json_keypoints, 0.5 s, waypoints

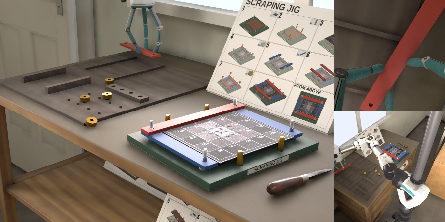R 183 -808 56, -6 1 -100, -4 -100 -1, 56, tips 0 -17 202, 36 23 201, -37 22 200. Base. Camera -1395 -18 508, 82 -45 -36, -49 -87 0
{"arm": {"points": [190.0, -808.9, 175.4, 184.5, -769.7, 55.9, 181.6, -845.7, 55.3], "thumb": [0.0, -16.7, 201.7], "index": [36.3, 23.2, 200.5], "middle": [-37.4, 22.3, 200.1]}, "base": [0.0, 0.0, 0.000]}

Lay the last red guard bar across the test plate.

{"arm": {"points": [140.6, -626.1, 233.2, 141.9, -589.4, 114.9, 139.7, -650.6, 111.8], "thumb": [0.0, 0.5, 196.3], "index": [33.7, 10.1, 199.4], "middle": [-34.5, 9.3, 198.9]}, "base": [-0.1, -0.1, 0.000]}
